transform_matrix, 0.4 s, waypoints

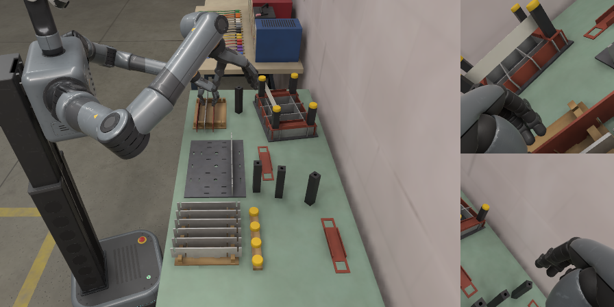R 551 -253 516, 0 0 -100, 100 0 0, 96, tips 17 -13 122, 29 106 123, 6 107 125, -18 107 121. L 615 315 104, 1 -1 -100, -95 32 -1, 30, tips 17 -24 124, 26 -70 125, 6 -70 125, -15 -70 121. Base. Camera 239 -1153 1044, 24 73 -64, 95 -32 -1
right matrix: -0.001 1.000 0.000 0.551 1.000 0.001 0.001 -0.253 0.001 0.000 -1.000 0.516; gripper: 0.096; thumb: 0.017 -0.013 0.122; index: 0.029 0.106 0.123; middle: 0.006 0.107 0.125; ring: -0.018 0.107 0.121
left matrix: -0.325 -0.946 0.006 0.615 -0.946 0.325 -0.008 0.315 0.006 -0.008 -1.000 0.104; gripper: 0.030; thumb: 0.017 -0.024 0.124; index: 0.026 -0.070 0.125; middle: 0.006 -0.070 0.125; ring: -0.015 -0.070 0.121
base: 0.000 0.000 0.000

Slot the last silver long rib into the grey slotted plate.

right matrix: -0.001 1.000 0.000 0.551 1.000 0.001 0.000 -0.253 0.000 0.000 -1.000 0.516
left matrix: -0.317 -0.948 0.009 0.616 -0.949 0.317 0.000 0.367 -0.003 -0.009 -1.000 0.089; index: 0.025 -0.070 0.125
base: -0.001 0.000 0.000
